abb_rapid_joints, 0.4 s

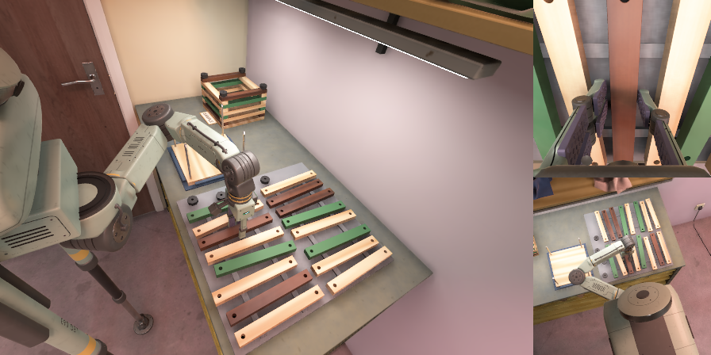R joints -58 97 74 134 -107 -97 -77, 552 -58 37, 0 0 -100, -1 -100 0, 37. Torso joints 618. Base. Camera 357 -448 674, 41 59 -69, 87 -49 10
MoveAbsJ [-57.8,97.1,73.7,133.7,-106.6,-96.7,-77.3], vmax, fine, tool0;
g_MoveTo 37.5;
Set_torso [618.2];
Set_base [0.0,0.0,0.0];

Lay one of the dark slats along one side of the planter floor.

MoveAbsJ [-57.9,96.9,74.0,133.8,-106.3,-96.6,-77.3], vmax, fine, tool0;
g_MoveTo 19.4;
Set_base [-0.1,-0.1,0.0];
